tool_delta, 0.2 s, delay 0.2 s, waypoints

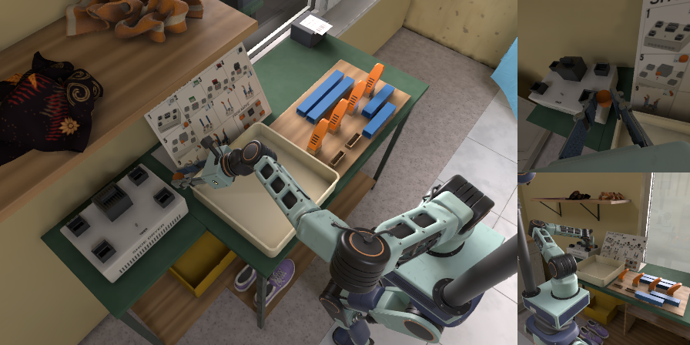R -218 936 590, -78 59 18, 23 1 97, 31. Base. Camera 1095, 0 84 54, 100 0 0

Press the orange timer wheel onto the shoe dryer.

R528412543501500500490 B500500500
